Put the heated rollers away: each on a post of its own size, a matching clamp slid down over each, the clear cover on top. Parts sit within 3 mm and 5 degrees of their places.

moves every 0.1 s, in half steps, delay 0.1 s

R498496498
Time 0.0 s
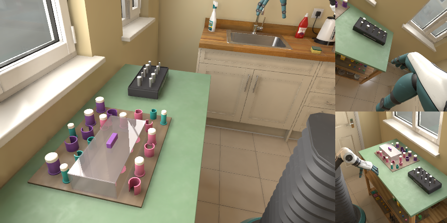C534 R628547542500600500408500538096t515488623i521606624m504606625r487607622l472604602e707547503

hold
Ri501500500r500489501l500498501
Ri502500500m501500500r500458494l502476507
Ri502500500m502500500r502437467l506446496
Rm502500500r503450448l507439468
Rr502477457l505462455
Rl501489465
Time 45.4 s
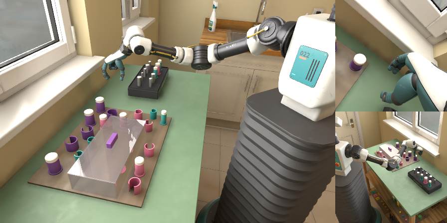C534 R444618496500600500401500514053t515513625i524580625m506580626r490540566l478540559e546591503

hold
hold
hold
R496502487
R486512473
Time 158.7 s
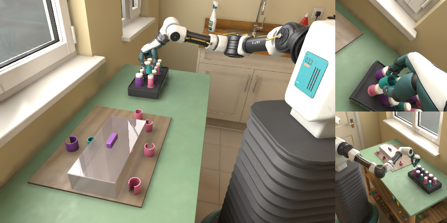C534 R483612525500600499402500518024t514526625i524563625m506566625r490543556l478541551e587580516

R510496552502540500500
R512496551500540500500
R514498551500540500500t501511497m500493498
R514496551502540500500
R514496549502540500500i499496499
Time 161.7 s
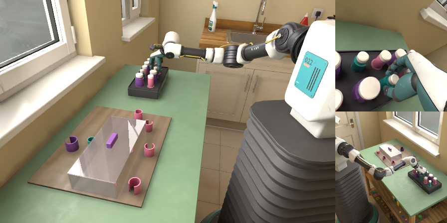C534 R490631552496600498439499579023t516526625i524563625m506566625r490543556l478541551e586590510

hold
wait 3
R502496498500498500500t500506499i500498500m500496499
Rt501500500i500500501m500499500
R504492499t500498500i500502500m500502500
R503488496500502500500t500496500i500504500m500504500
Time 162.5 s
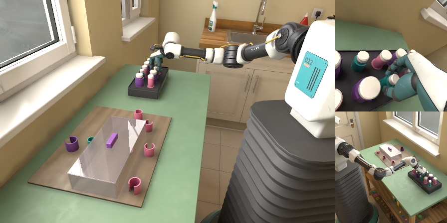C534 R490631552496600498439499579025t516525625i524564626m506566626r490543556l478541551e586590510

R503478496t499491500i500513499m500511500r500499502l500500502
R501466496t499488499i500517499m500513500r500500504l500499504
R502442490t499492500i500512500m500509500r500499503l500499503
R502424478502496500500r500498506l501498503
R502430450502490498500l501499503
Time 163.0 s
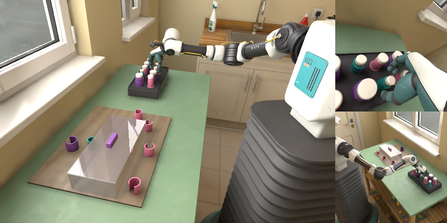C534 R490623551496600498439499579052t515513625i524581626m506580626r490542560l478540555e587585513

R501452421500484498500i500499500r500501503l501499503
R501480399500480498500r500500502
R500496389500476500500r500500502l500500502
R501508387498476500500
R499508384498476498500
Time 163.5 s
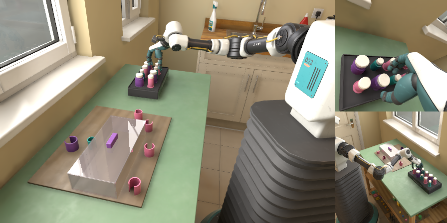C534 R490616529497600499427498569052t515513625i524580626m506580626r490541565l479539559e590584515

R499508382500476498500
R497508382500476498500
R499508384500476500500
R499508384500476500500
R499508384500476498500
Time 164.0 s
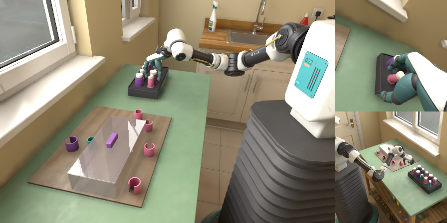C534 R490618500498600499415499552052t515513625i524580626m506580626r490541566l479539559e585605498

R497508382500476498500
R499508384500476498500
R499512384500476500500
R501514387500476500500
R501518387500476500500
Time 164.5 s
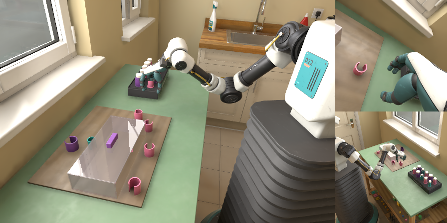C534 R489622471499600499406499533052t515513625i524580626m506580626r490541566l479539559e577621466

R500528391502478498500
R499538396502480498500
R500548413500482500500
R502552440500488500500
R503544468500494500500
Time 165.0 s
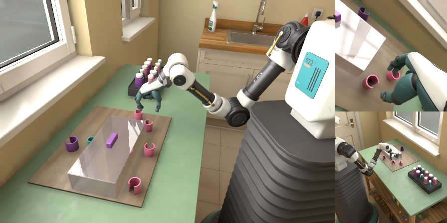C534 R489631446500600500401500515052t515513625i524580626m506580626r490541566l479539559e580626440

R502528486
R503514494
hold
hold
hold
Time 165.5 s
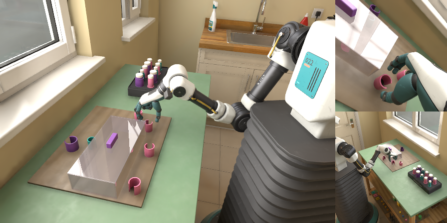C534 R489637443500600500401500514052t515513625i524580626m506580626r490541566l479539559e582627438

R500510500t500505500i500494500m500495500
R498522500
R500526500502498500500t500505500i500494500m500495500
R502520498t500505500i500494500m500495500
R502510498500500500500t500505500i500494500m500495500
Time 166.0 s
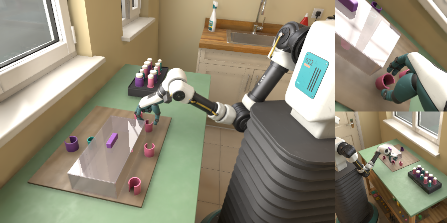C534 R489642443500600500401500513040t515519625i524573626m506574626r490541566l479539559e584628438

Rt500505500i500493500m500495500
Rt500506500i500493500m500495500
Rt500501499i499499499m500494499
R502498498t501505499i499496499m500499499
Rt501510498i499495499m500498499r500500499
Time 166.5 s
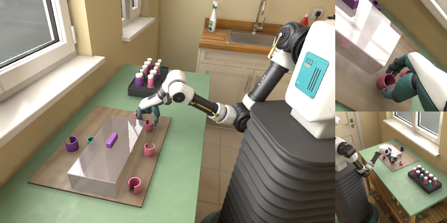C534 R489643443500600500401500513033t515520625i524568626m506568625r490541566l479539559e585628438

Rt501515497i499493499m500497499r500500497l501500497
R502494498t501512498i499494499
R502484498i499493498r500500497
R500468502r500500497l501500498
R500442512500504500500l501501498
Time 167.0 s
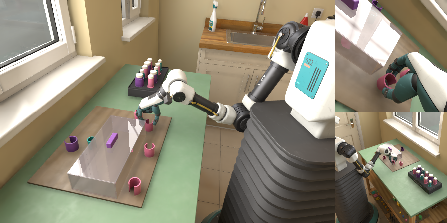C534 R489640443500600500401500513031t514522625i524568626m506569625r490541562l479539556e584628438

R502422527500506500500r500500497l500500498
R504414549500512500500t501512498l500500498
R504420572500516500500m500495499r499501497l500500498
R505434590500520500500m500495498l500501498
R506448600500522500500r500501498
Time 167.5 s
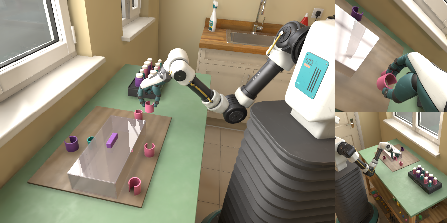C534 R489622458500600500403500525031t514522625i524568626m506569626r490541558l479540552e575623454

R507462605500524500500i499493498r500501498l500501499
R507470607500524498500t502513497l500501499
R506476609502524500500r500501499
R506480609502526500500
R506484609500526500500
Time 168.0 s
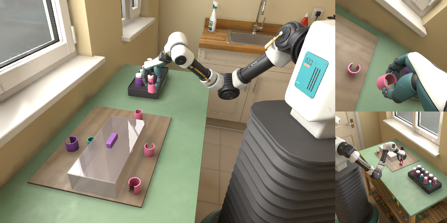C534 R490615486500600500411500545031t515522624i524568626m506569625r490542556l478541551e578612486

R506482610500524500500
R506482610500524500500
R506482610502526500500
R506482609502526502500
R504482608500524502500
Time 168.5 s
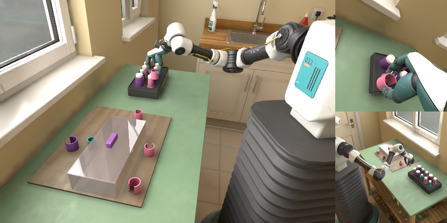C534 R491612515500600500423500563031t515522624i524568626m506569625r490543556l478541551e587591510

R504482610500524500500
R504484610500526500500t502514497i499492498l500501500
R504486608502526500500m500495498
R506486610502526500500
R506490610502524500500
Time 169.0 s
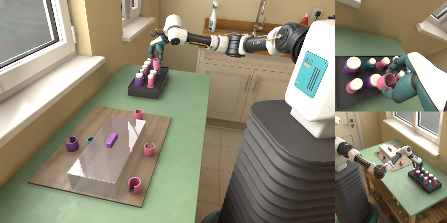C534 R492609543500600500439500579031t515522624i525568626m506569625r490543556l478542551e587579516

R505496606502524500500
R505508592502522500500
R504516574502518500500
R505520545502510500500
R503518519502506500500
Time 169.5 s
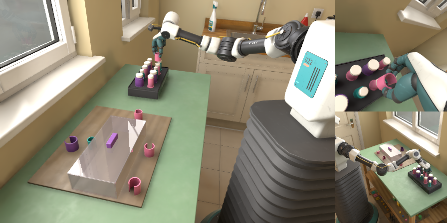C534 R493612566500600499453501588031t515522624i525568626m506569625r490543556l478542551e577582510

R502512502
R503502496502500500500
hold
hold
hold
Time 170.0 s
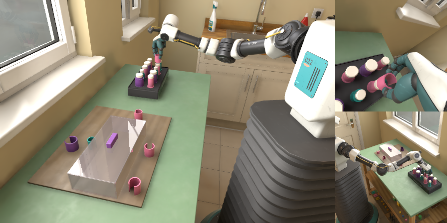C534 R493613566500600500454500589031t515522624i525568626m506569625r490543556l478542551e577583510

R500504498
R498510498
R500516498
R503520496
R503526496
R503530496
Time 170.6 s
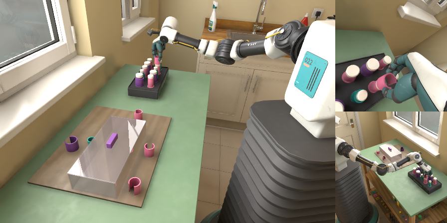C534 R493619566500600500454500589031t515522624i525568626m506569625r490543556l478542551e576586508

R502534498
R502538498
R503538496
R503536496
R503526496
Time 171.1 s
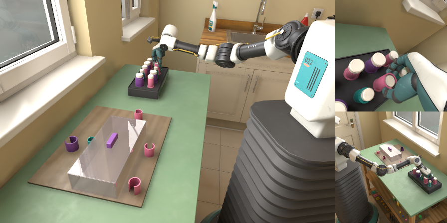C534 R493628566500600500454500589031t515522624i525568626m506569625r490543556l478542551e576589506

R503516496
R504506499
hold
hold
hold
